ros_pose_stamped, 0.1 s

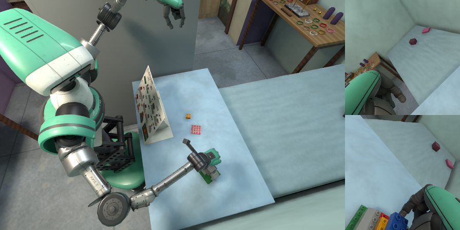R 596 -348 858, -1 0 -100, 96 29 -1, 15, tips 15 24 124, 16 65 125, 7 45 63, -10 42 56, -22 41 51. L 561 146 1301, 12 0 -99, -97 21 -11, 14, tips 15 -27 124, 15 -67 125, 7 -43 74, -10 -40 66, -21 -39 60. Base. Camera 379 -548 1697, 11 52 -85, 97 -24 -3
right_pose: {position: {x: 0.5958, y: -0.3476, z: 0.8577}, orientation: {x: -0.596, y: -0.803, z: 0.004, w: 0.002}}
right_gripper: {position: 0.0154}
right_thumb: {thumb_x: 0.0148, thumb_y: 0.0244, thumb_z: 0.1240}
right_index: {index_x: 0.0157, index_y: 0.0650, index_z: 0.1251}
right_middle: {middle_x: 0.0066, middle_y: 0.0446, middle_z: 0.0629}
right_ring: {ring_x: -0.0099, ring_y: 0.0421, ring_z: 0.0563}
right_little: {little_x: -0.0217, little_y: 0.0410, little_z: 0.0510}
left_pose: {position: {x: 0.5607, y: 0.1459, z: 1.3013}, orientation: {x: -0.628, y: 0.776, z: -0.038, w: 0.044}}
left_gripper: {position: 0.0137}
left_thumb: {thumb_x: 0.0150, thumb_y: -0.0266, thumb_z: 0.1243}
left_index: {index_x: 0.0151, index_y: -0.0671, index_z: 0.1251}
left_middle: {middle_x: 0.0065, middle_y: -0.0435, middle_z: 0.0737}
left_ring: {ring_x: -0.0097, ring_y: -0.0403, ring_z: 0.0661}
left_little: {little_x: -0.0210, little_y: -0.0389, little_z: 0.0596}
base: {forward: 0.0000, left: 0.0000, turn_left: 0.000}

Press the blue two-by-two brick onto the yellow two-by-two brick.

right_pose: {position: {x: 0.5979, y: -0.3441, z: 0.8419}, orientation: {x: -0.586, y: -0.811, z: 0.000, w: 0.000}}
right_gripper: {position: 0.0005}
right_thumb: {thumb_x: 0.0169, thumb_y: 0.0453, thumb_z: 0.1184}
right_index: {index_x: 0.0190, index_y: 0.0441, index_z: 0.1179}
right_middle: {middle_x: 0.0066, middle_y: 0.0446, middle_z: 0.0628}
right_ring: {ring_x: -0.0104, ring_y: 0.0415, ring_z: 0.0569}
right_little: {little_x: -0.0210, little_y: 0.0403, little_z: 0.0516}
left_pose: {position: {x: 0.5604, y: 0.1459, z: 1.3014}, orientation: {x: -0.628, y: 0.776, z: -0.038, w: 0.044}}
left_gripper: {position: 0.0136}
left_thumb: {thumb_x: 0.0151, thumb_y: -0.0265, thumb_z: 0.1243}
left_index: {index_x: 0.0150, index_y: -0.0673, index_z: 0.1251}
left_middle: {middle_x: 0.0065, middle_y: -0.0436, middle_z: 0.0739}
left_ring: {ring_x: -0.0098, ring_y: -0.0406, ring_z: 0.0654}
left_little: {little_x: -0.0212, little_y: -0.0393, little_z: 0.0592}
base: {forward: 0.0000, left: -0.0001, turn_left: 0.000}
